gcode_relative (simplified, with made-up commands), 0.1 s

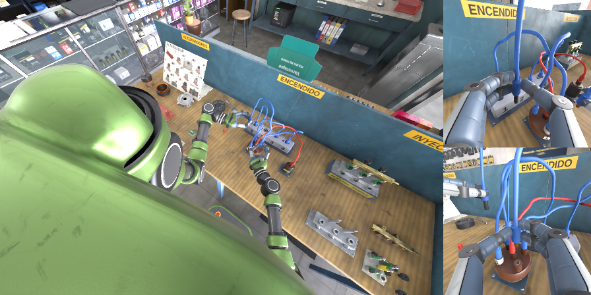R 532 111 172, 92 38 -2, 38 -92 7, 8, tips 0 -15 143, 12 9 146, -12 10 146. L 611 247 222, 78 -59 -21, -61 -79 -4, 7, tips 0 12 144, 12 -11 146, -12 -12 146. Base. Camera 85 41 879, 38 29 -88, 61 -79 0

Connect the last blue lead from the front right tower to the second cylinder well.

T1 G91 G1 X0.2 Y0.1 Z-9.0 A0.0 B0.0 C0.0 S0.0
T2 G91 G1 X-0.2 Y-0.2 Z-8.8 A0.0 B0.0 C0.0 S0.0
